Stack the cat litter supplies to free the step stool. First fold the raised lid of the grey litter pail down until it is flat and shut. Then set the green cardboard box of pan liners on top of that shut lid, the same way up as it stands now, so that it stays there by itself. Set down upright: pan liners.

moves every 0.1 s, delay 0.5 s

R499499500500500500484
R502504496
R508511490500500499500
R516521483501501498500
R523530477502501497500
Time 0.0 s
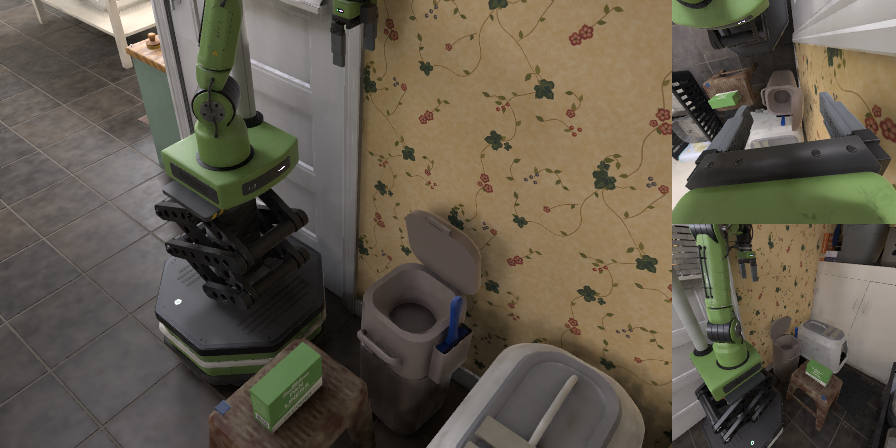C542 R509649549500600500565500576094e445601555

R527536472502502497500
R529538471502502496500
R530538471502502495500
R529538471502502495500
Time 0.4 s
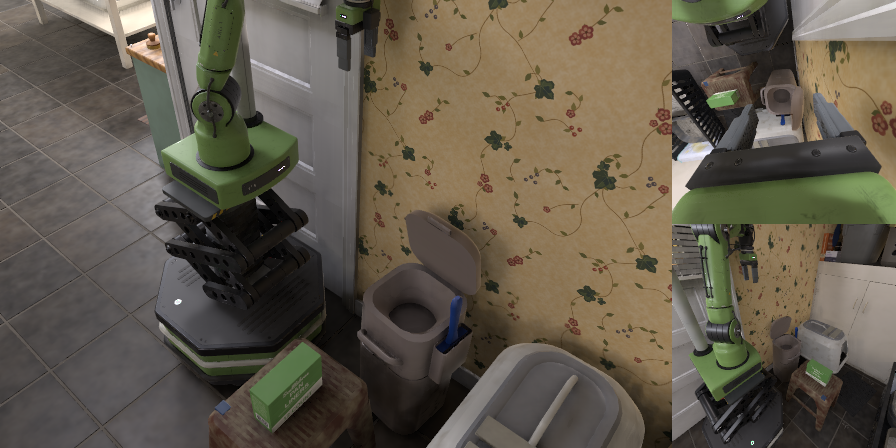C542 R511652547501600500565499576078e446601554

R529538470502502495500
R530538470502502494500
R530538470502502494500
R530538471502503494500
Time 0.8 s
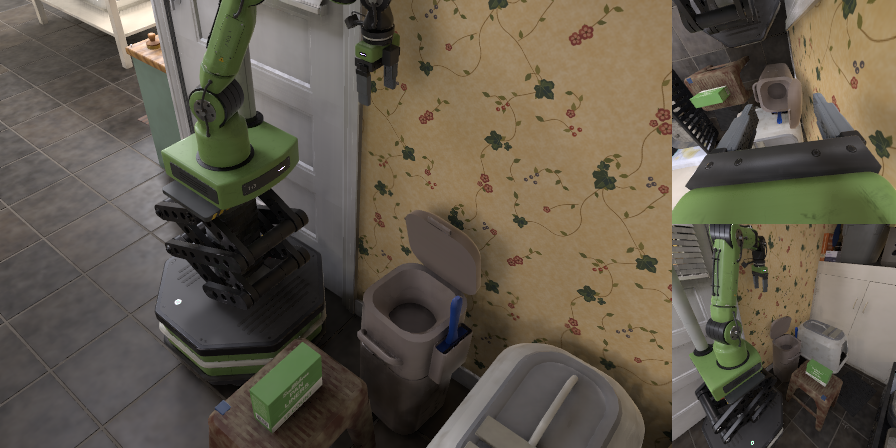C542 R523668535505600503567494574078e455604547

R530538471502503495500
R530539471501502495500
R529541473501502495500
R528543476502502495500
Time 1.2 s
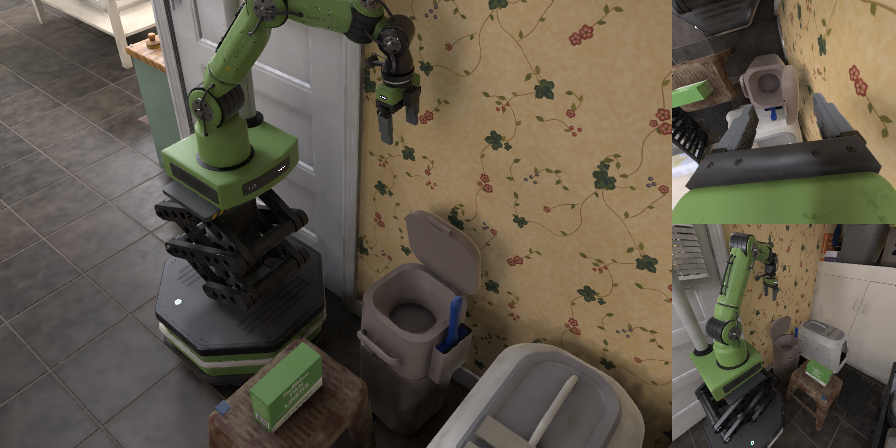C542 R536684523511599507569487572078e466612537

R526543481502502495500
R523542486501501496500
R517534492500501497500
R510524497
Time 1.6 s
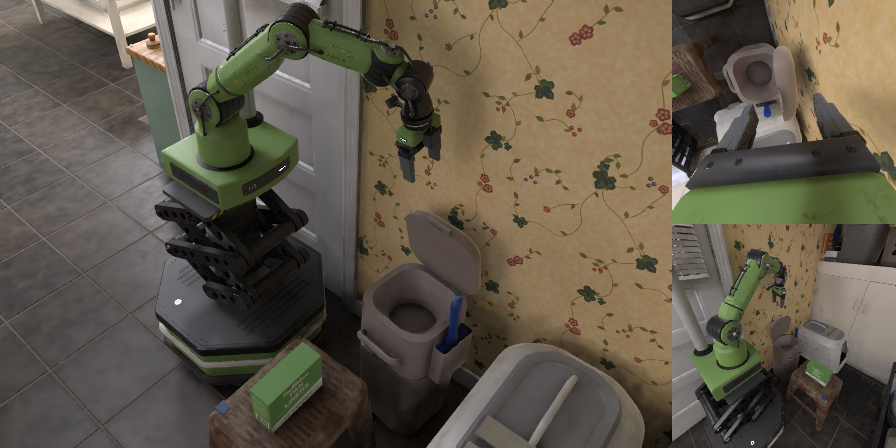C542 R549701511518598509570481569078e478624527

R505512500
R501504500500500499500
hold
hold
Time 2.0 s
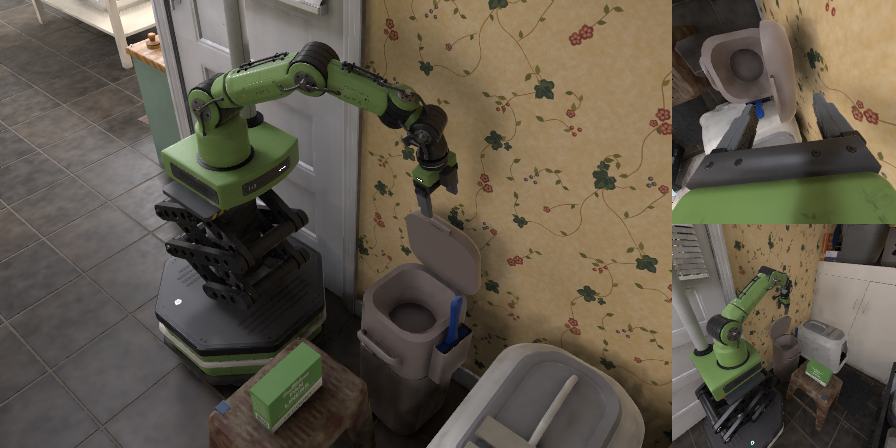C542 R560721503523597511571475566078e488644519

R499499501
hold
R499500501
R501507502
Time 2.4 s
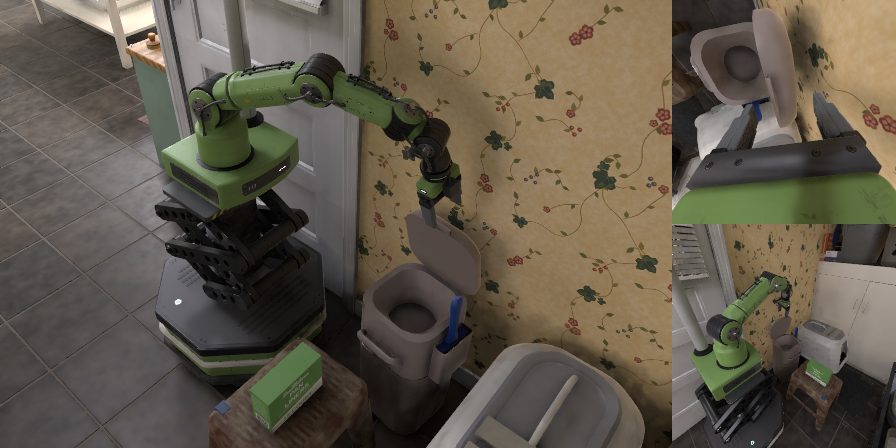C542 R562725503524596511571475566078e490647519

R502516503500500499500
R504523504500501499500
R504524504
R503524504
R501521502
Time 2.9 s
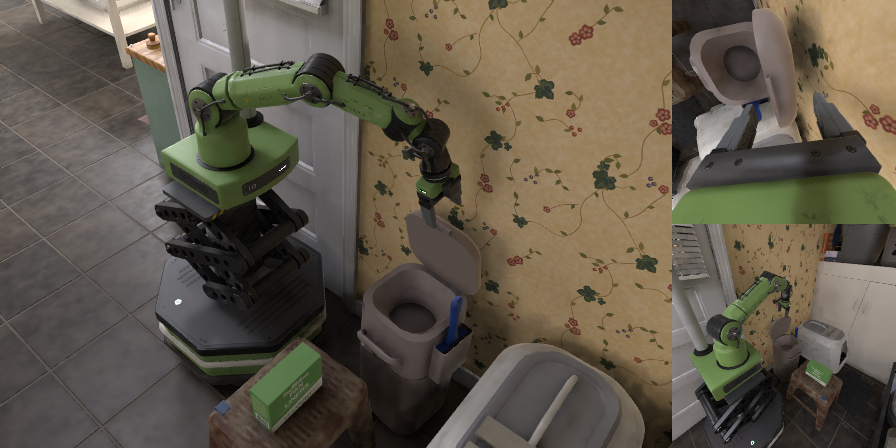C542 R562725504524596511571475566078e490647518

R496514497500500499500
R489508491
R482504485500500498500
R477503480500501497500
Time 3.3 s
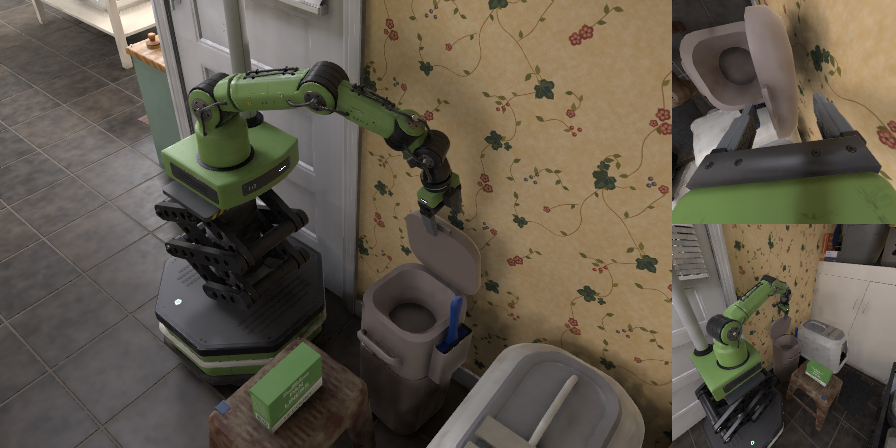C542 R564735505525596511571474566078e493653519

R473507477500501496500
R473512476501501496500
R473517477503500494500
R475520478505500492500
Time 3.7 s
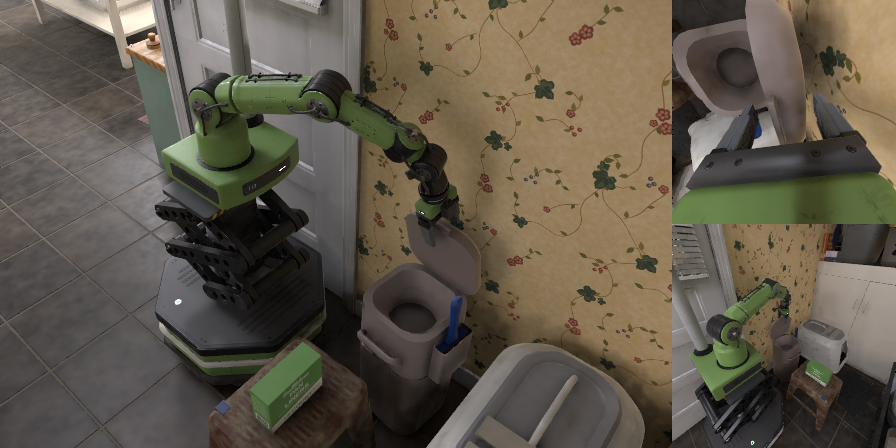C542 R562741504525596511571474566078e492655517

R477522480506501490500
R479523481507502489500
R480525483508501489500
R481527484508501488500
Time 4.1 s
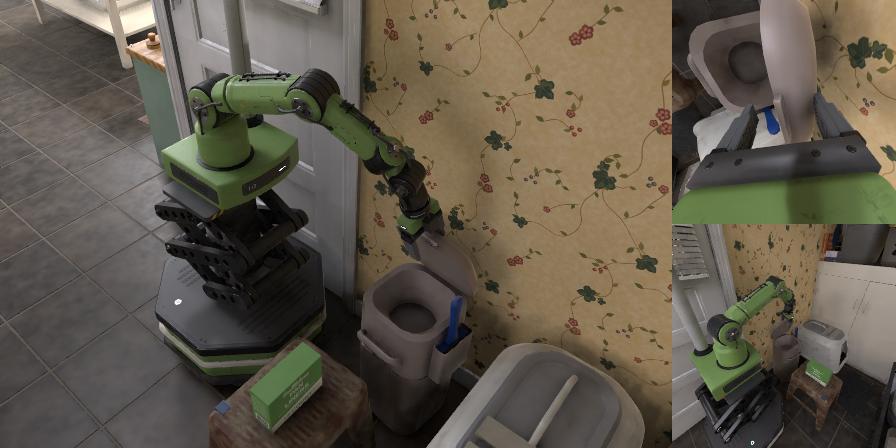C542 R552745495530595511570470565078e486651509

R483529485508501488500
R484530487508502488500
R488528490507502489500
R490526492506501490500
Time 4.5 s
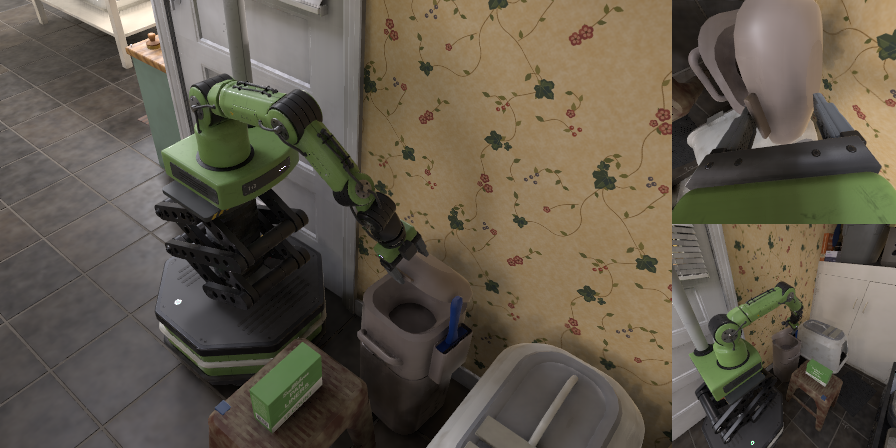C542 R543754486543588518566456561078e476657497

R493522495505501493500
R495518496504501495500
R498513498503500496500
R498510499502500497500
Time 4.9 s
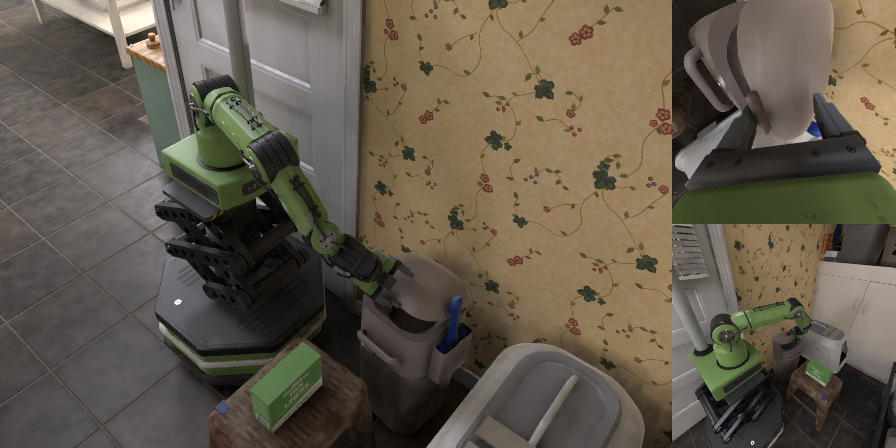C542 R535769479559576528557436552078e463679484

R499506500
R499504501
R500503501500500500500
R500502501
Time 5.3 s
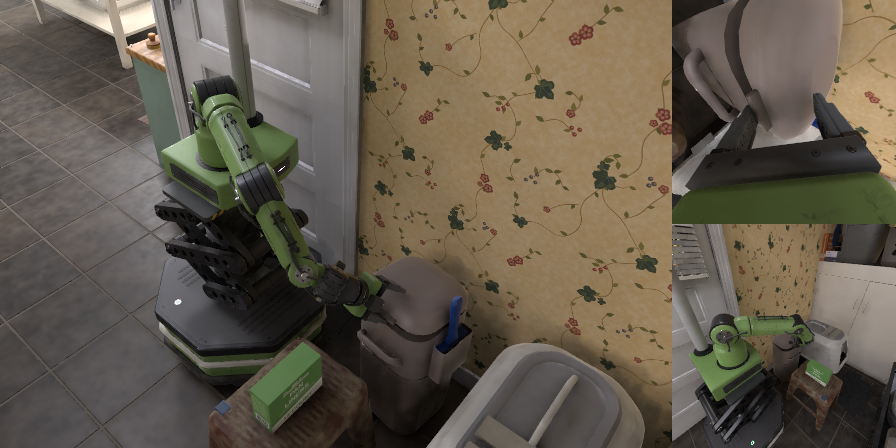C542 R533777477565568532551428547078e458691482

R500502500
R500502500
R499502500
R499501500
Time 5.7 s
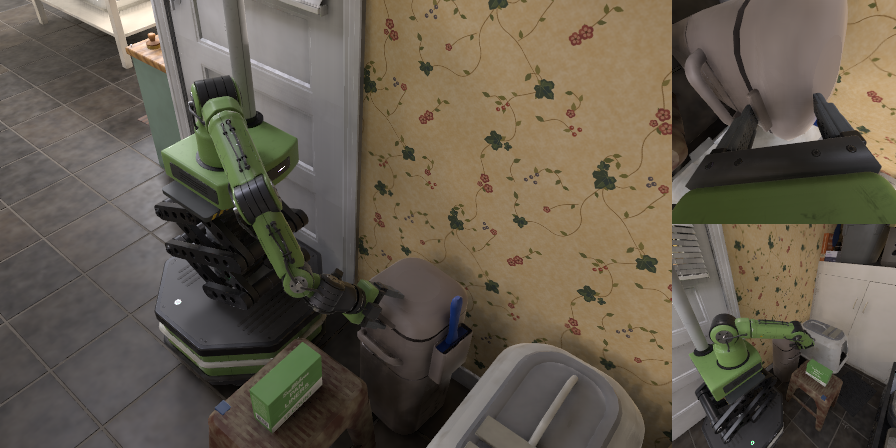C542 R533781477567566534549426546078e457698483

R500501500
R500501501
R500503501
R499504501
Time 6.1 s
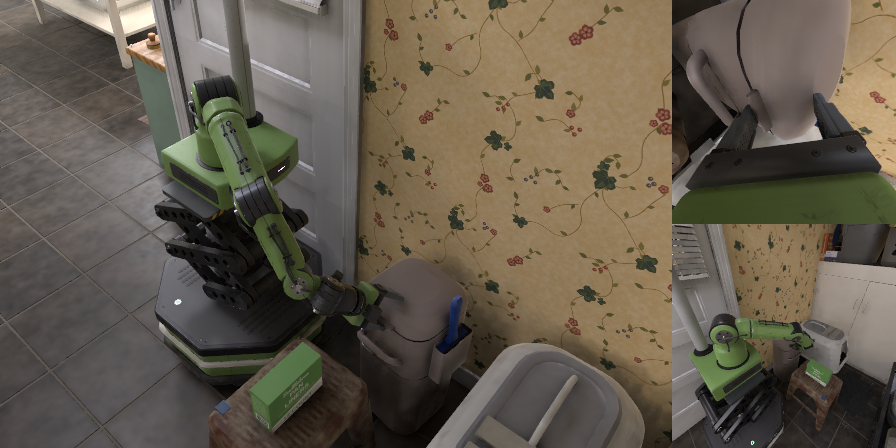C542 R533782476567566534550426546078e457700484

hold
hold
hold
hold
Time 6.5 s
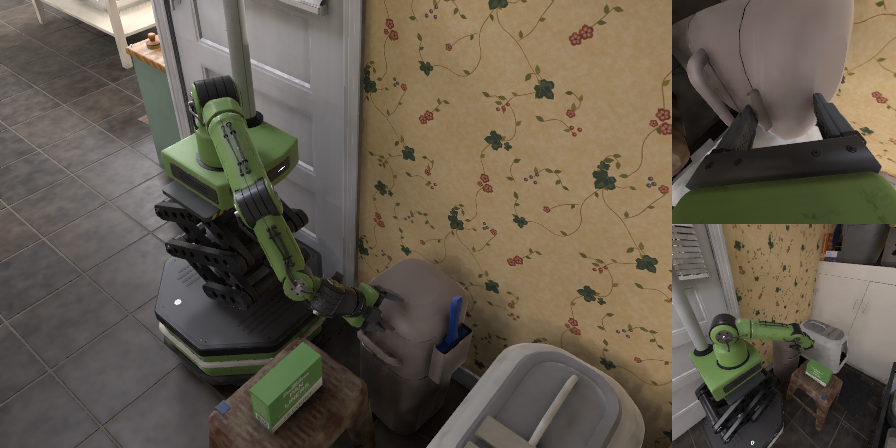C542 R533783476567566534549426546078e457701484

hold
hold
R499498501
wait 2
R499497499
R493493493
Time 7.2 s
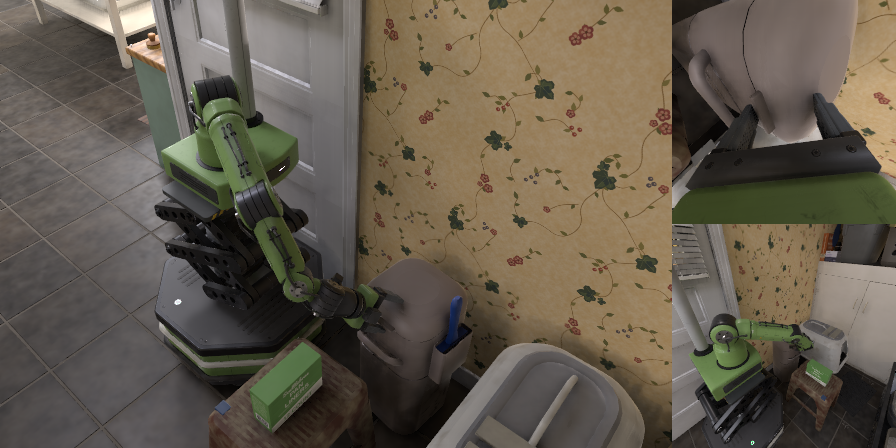C542 R533785477567566534549426546078e457703485

R485487487501501500500
R479483481501506504500
R476480479500512508500
R476479481500515510500
R477481483500516511516
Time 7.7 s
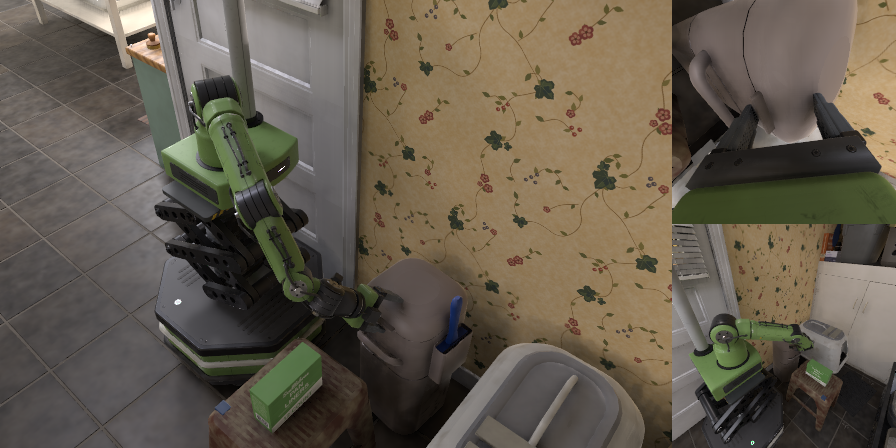C542 R532784477567566534549426546078e457702484

R479483485500516511500
R480484485500516511500
R480486486501516511500
R480489486501516511500
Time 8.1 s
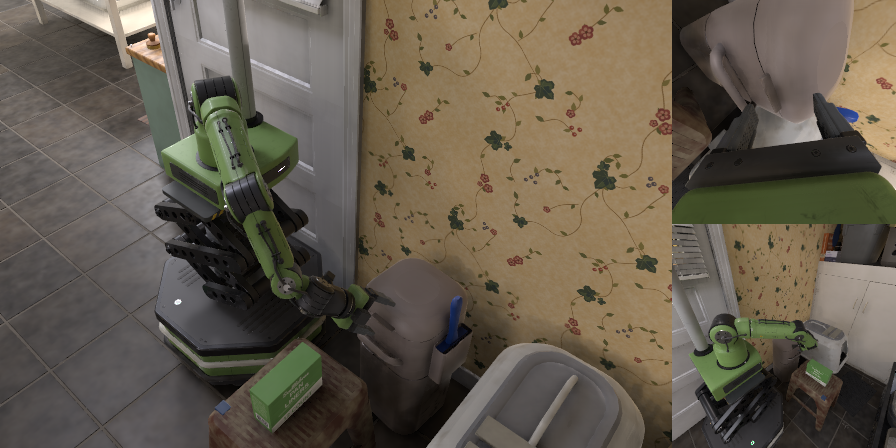C542 R525778469566569528557429541078e452692480

R479491486500516511500
R478492486500516511500
R478494486500516511500
R478496485500516511500
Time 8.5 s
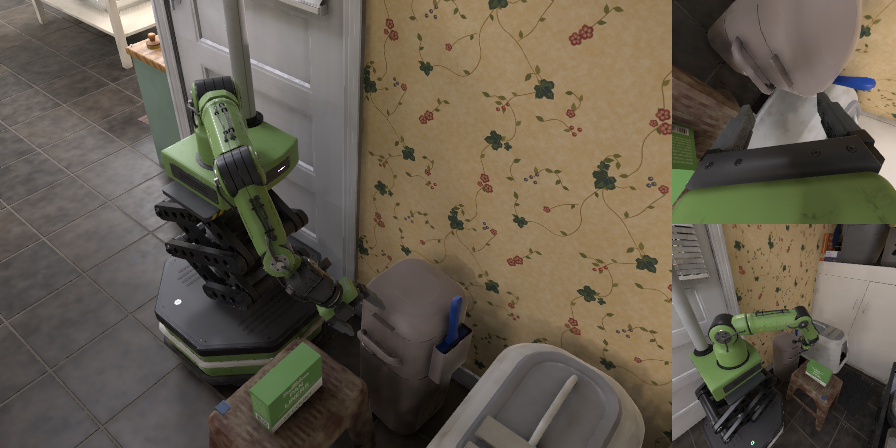C542 R515771461558580512577441522094e451670479

R478497485500516512500
R478498486501516511500
R477499486500516511500
R476501486500516511500
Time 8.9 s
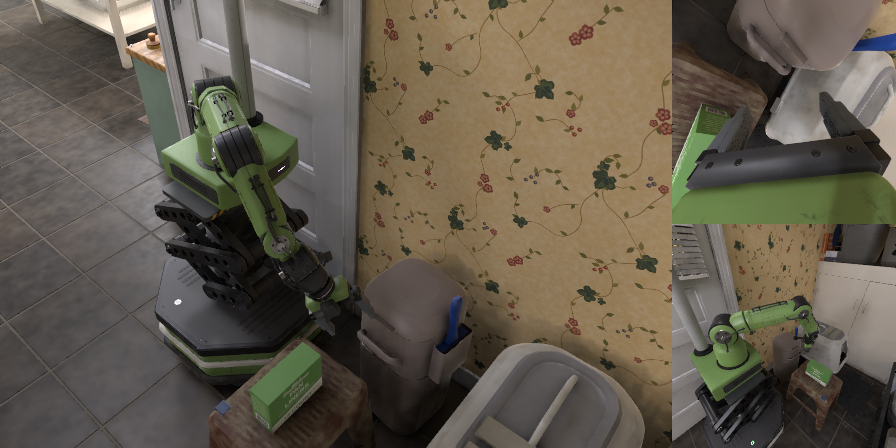C542 R507768456548588501588452505094e451663480

R476502486500516511500
R476504486500516511500
R474505485500516511500
R473506484500516511500
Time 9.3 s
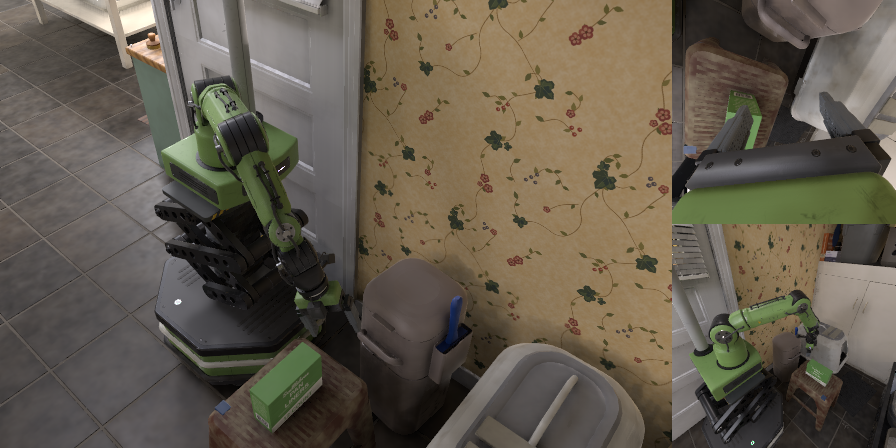C542 R497767449530595491593469480094e454658483

R472506483500516511500
R471507484500515511500
R475505486500512509500
R483504490500508506500
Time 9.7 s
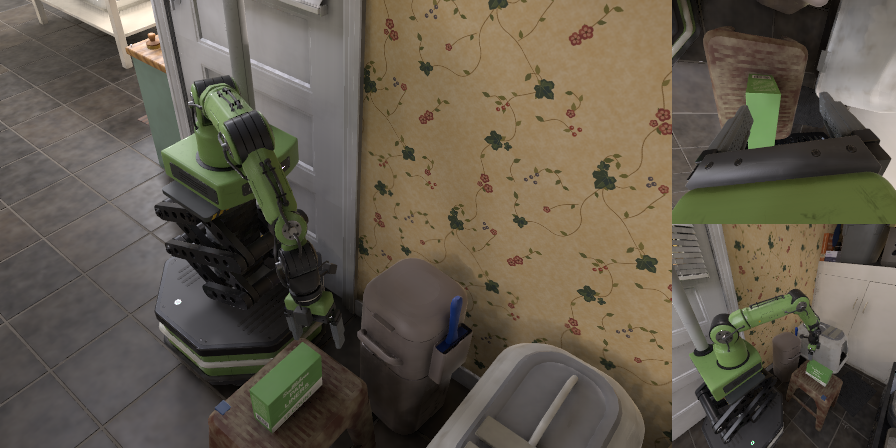C542 R488768443514598487590482461094e456659484

R491501495
R497500499
R499499501500500500500
hold
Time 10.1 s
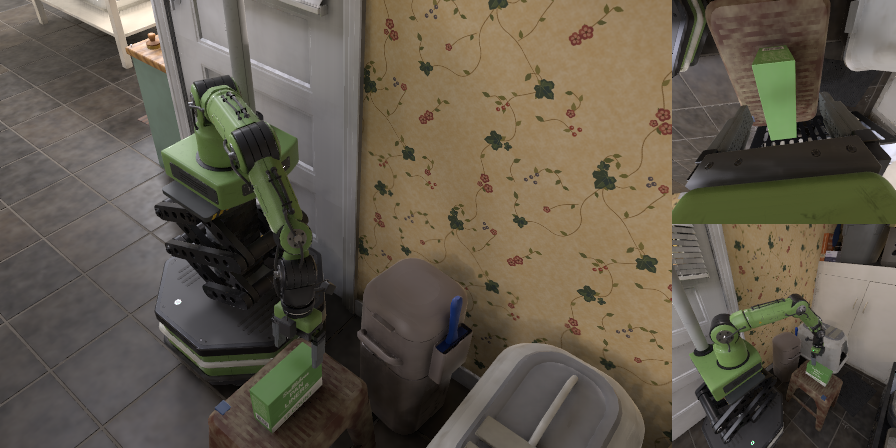C542 R475772436493599486579497439094e459667483

hold
R499507499
R498517497
R497525496
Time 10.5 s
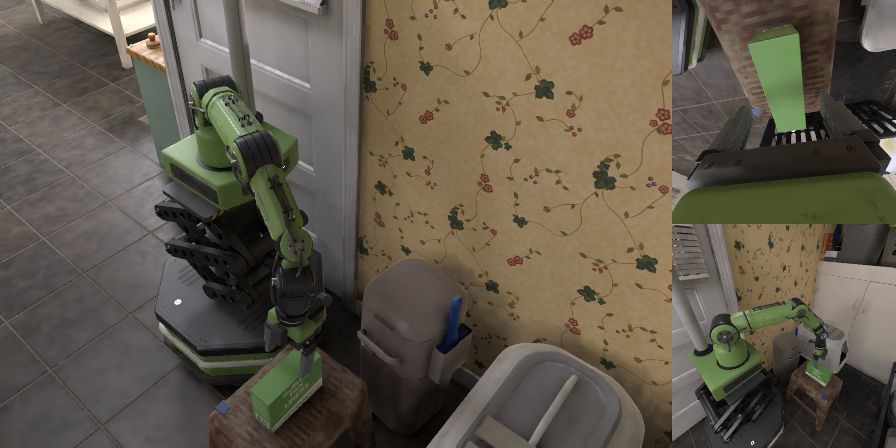C542 R472772433489598487576500435094e459669483

R497527495
R496529496
R496528496
R497523498
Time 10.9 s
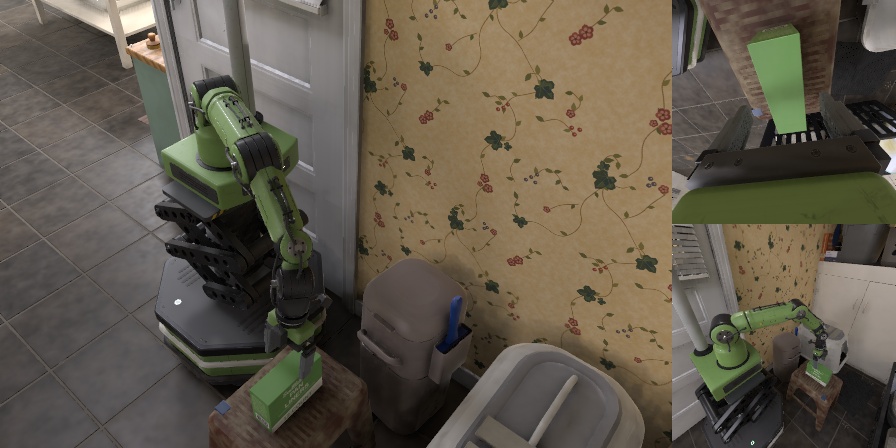C542 R472775433489599487576500435094e459670483

R498515499
R499507499
hold
hold
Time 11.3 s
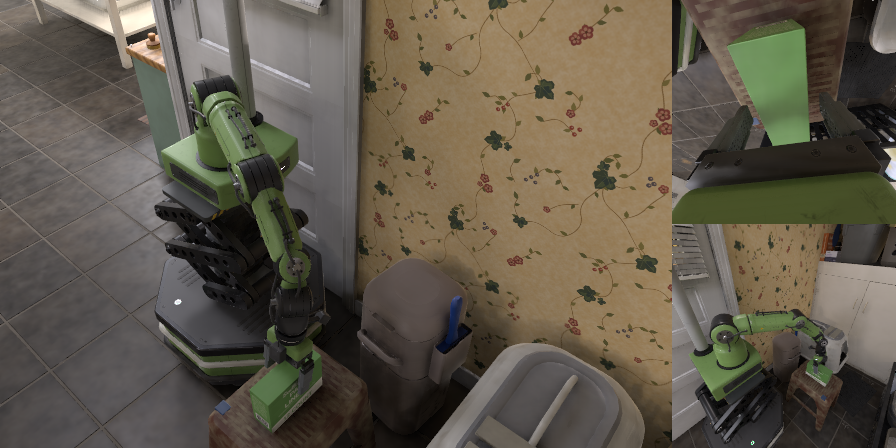C542 R470787431488599487576501435094e459683482

R500499501500500500461
hold
hold
R499498500
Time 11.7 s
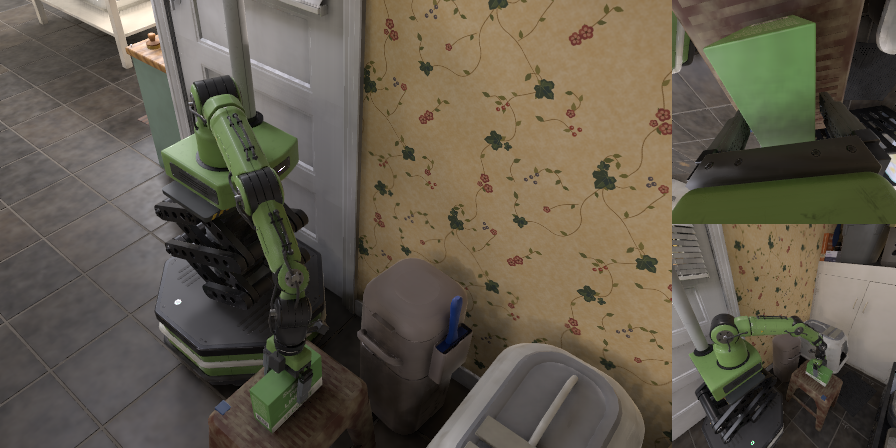C542 R470793430489599487576500435094e459692483

hold
hold
hold
hold
R500488501
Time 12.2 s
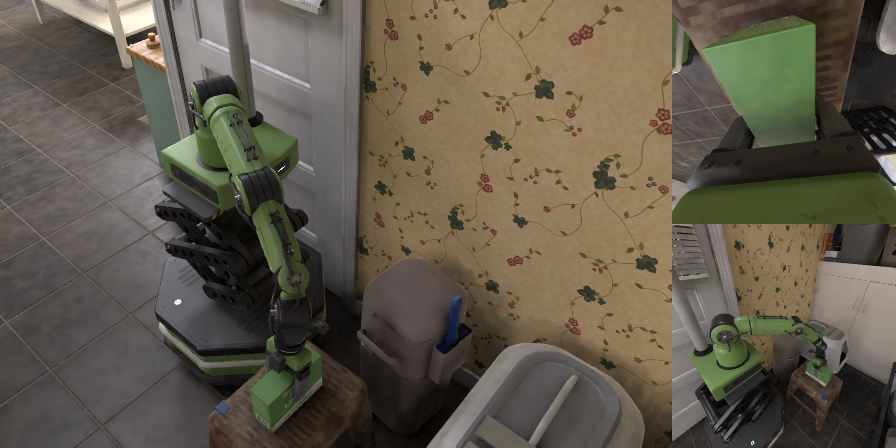C542 R470793430489599487576500435064e459692483

R500477501
R501462500499499500490
R503452503500498500500
R508446506500495500500
R512447510501491500500
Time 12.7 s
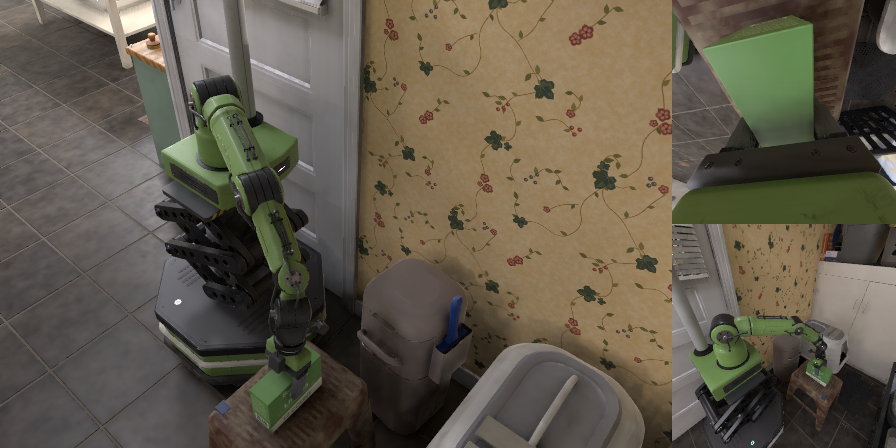C542 R470792431488599487576501435063e459690482

R519451514501488500500
R525455519500487500500
R532463524500486500500
R537470528500485500500
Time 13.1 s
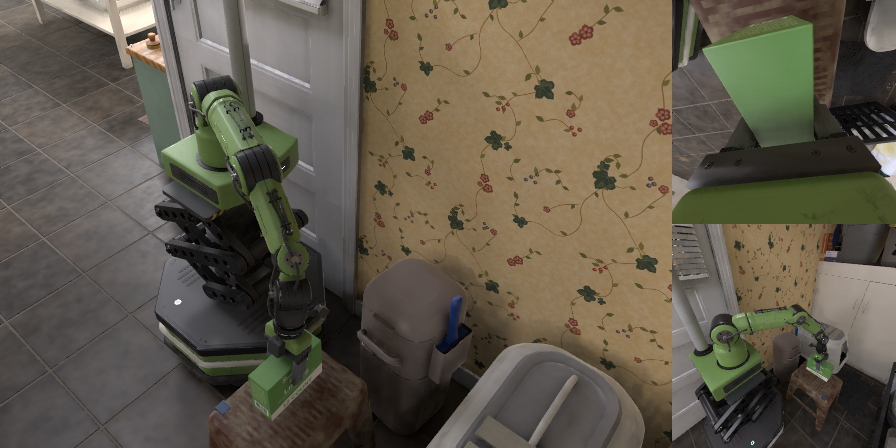C542 R471777431489598486577500437063e459677482

R540479530500485500500
R542486532500484500500
R543492533501484500500
R543495532500484500500
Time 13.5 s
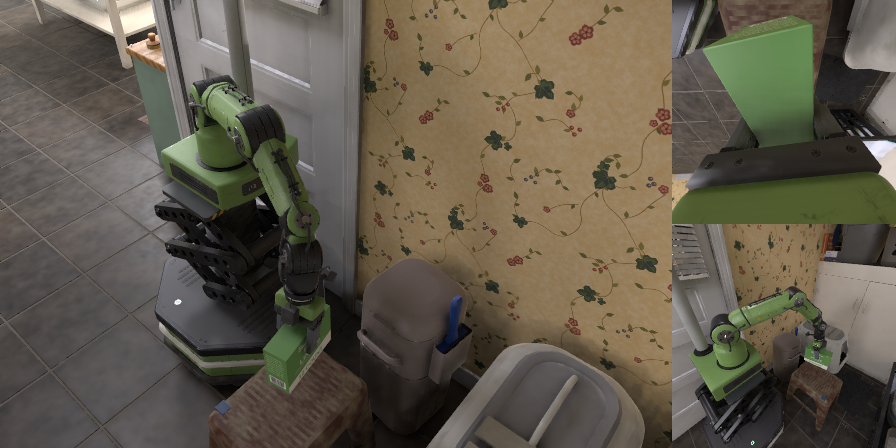C542 R481756439492598484589500453063e463653489

R543497532500483500500
R543498533500484500500
R543499533500485500500
R544499534500485500500
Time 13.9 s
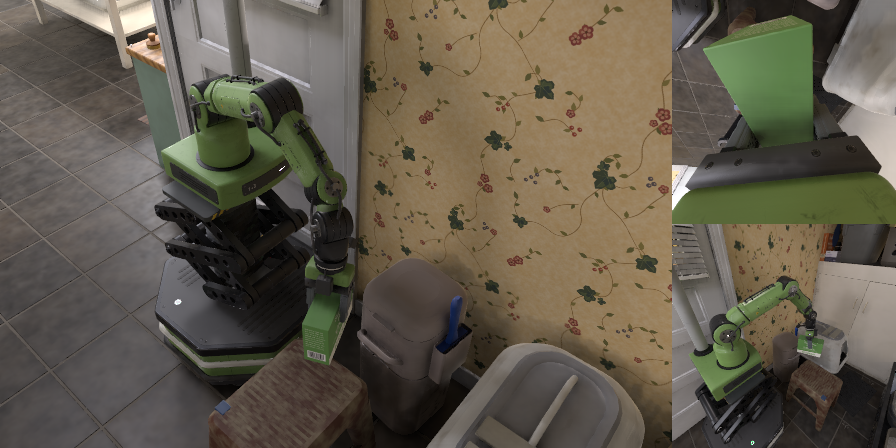C542 R496751450495598483596500472062e469647495

R543498533500486499500
R543498533500487499500
R542498532500489500500
R542499532500491500500
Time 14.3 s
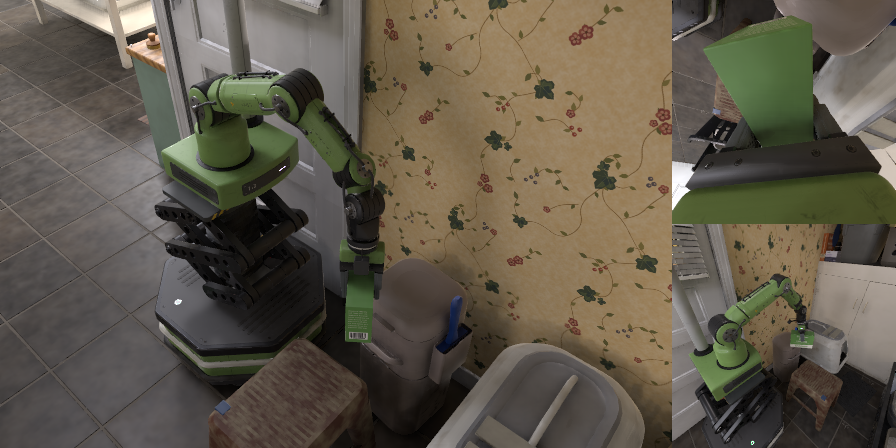C542 R515750464499598483600500495062e478647503

R538503529500494499500
R533507526
R521509517
R511509508
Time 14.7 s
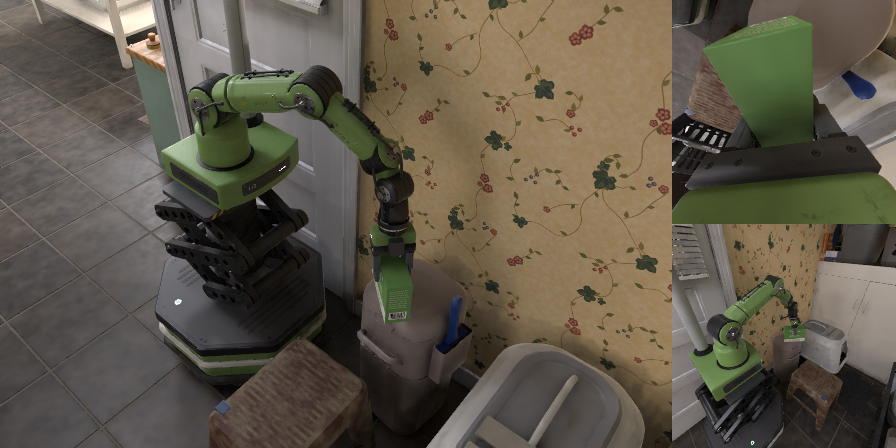C542 R533750478503598483599500516062e488650513

R503505502
hold
R499497500500500500500
R499497500
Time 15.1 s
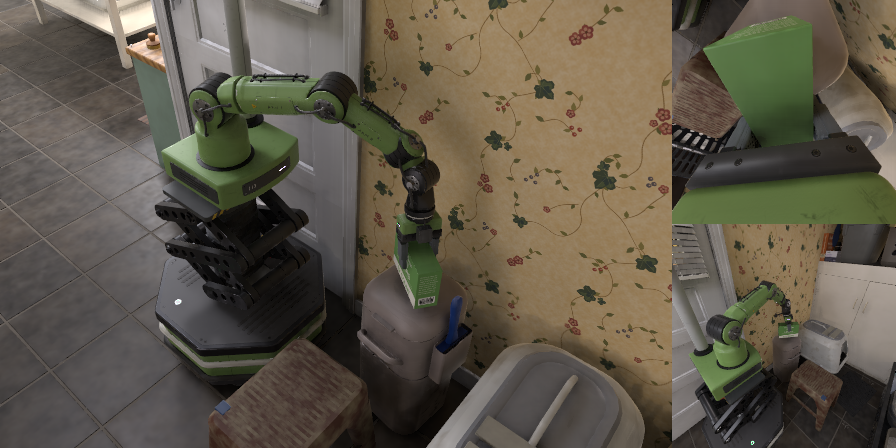C542 R549753490504598483597500522062e496658522

hold
R499499500
R498503500
R498507500
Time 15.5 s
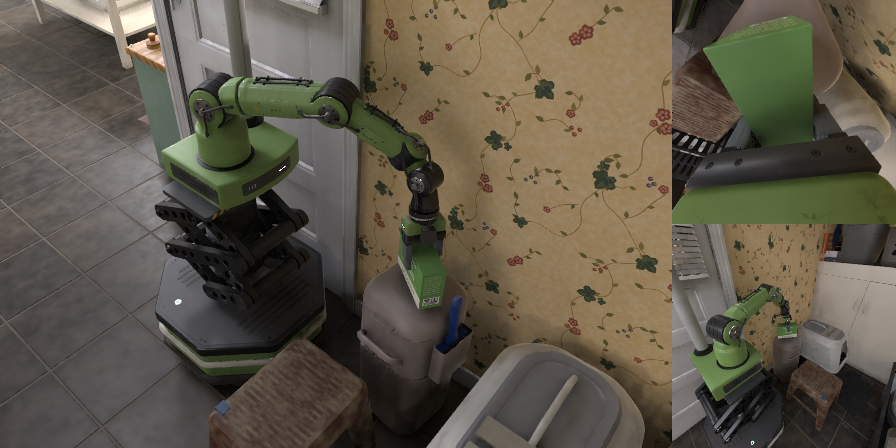C542 R550755491504598483597500522062e498663524

R499508500
R499507500
R499505500
R498504500
hold
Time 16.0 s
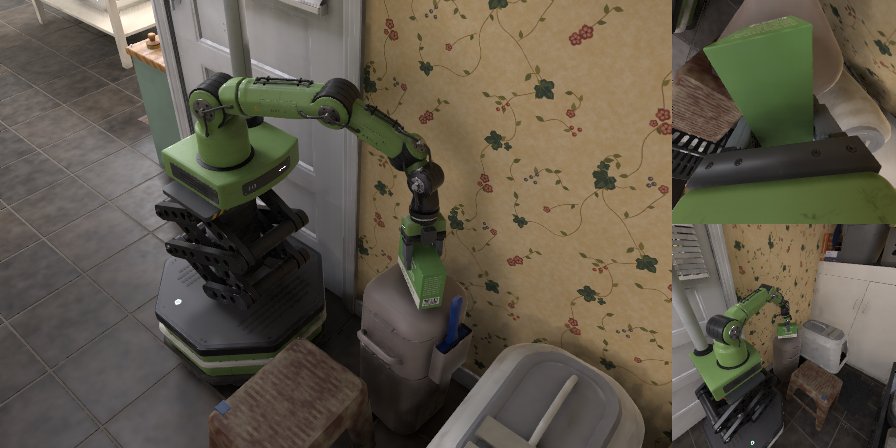C542 R550757491504598483597500522062e498664524

hold
hold
R499498500500500500500
hold
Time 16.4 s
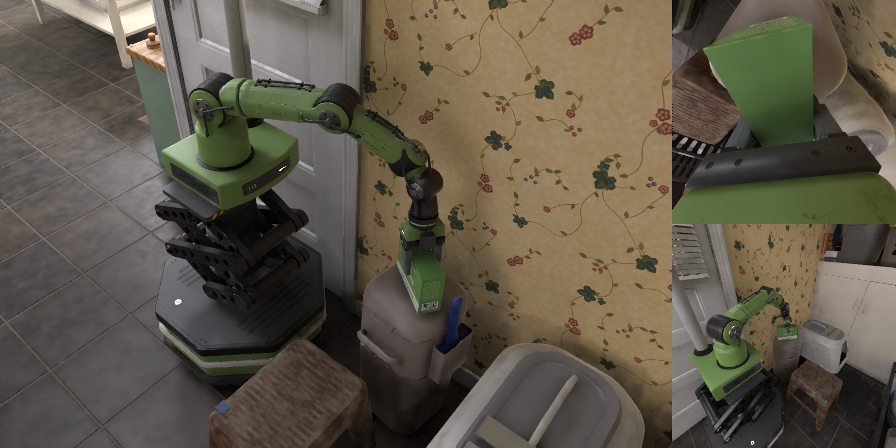C542 R550760491504598483597500522062e499666523

hold
hold
R499499500500500500532
hold
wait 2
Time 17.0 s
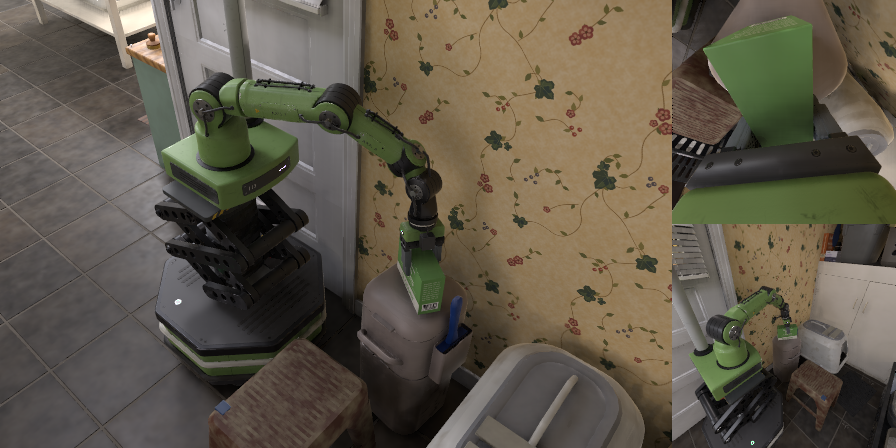C542 R550760491505598483597499522062e499666523

hold
hold
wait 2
R499495500
R498487501
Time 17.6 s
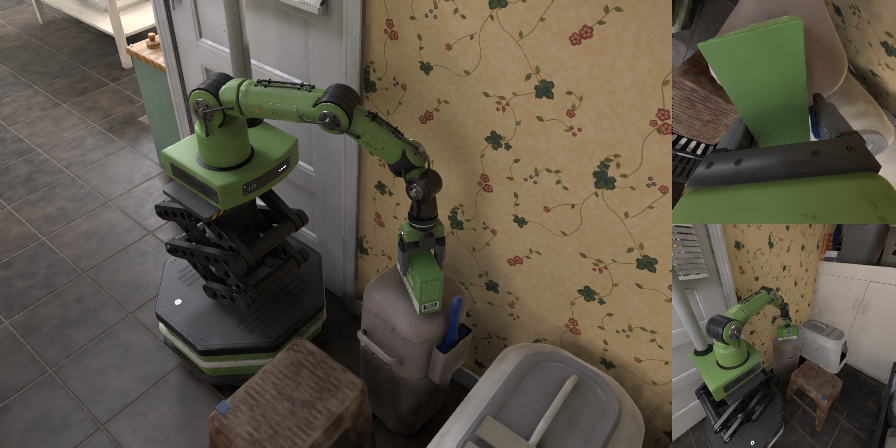C542 R550760491504598483597500522092e499666523

R498476502
R498463503
R498454504501500501500
R498449505
R498450504
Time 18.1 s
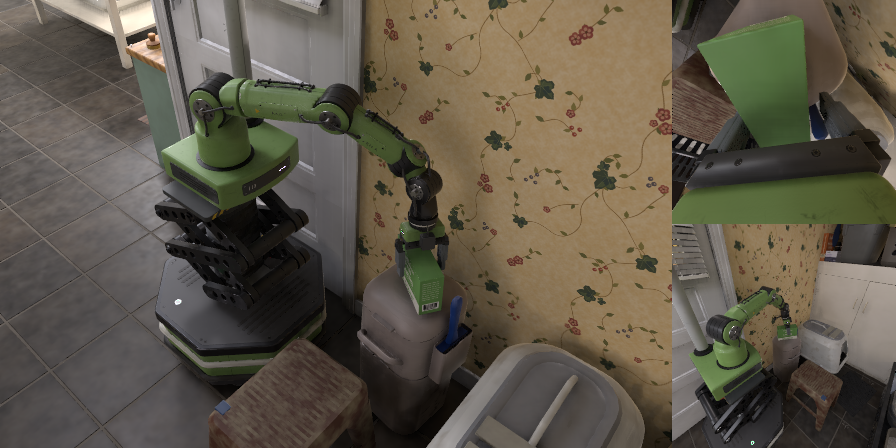C542 R550760491504598483597500522094e499666523

R498453504
R498461503
R498473502
R498484501
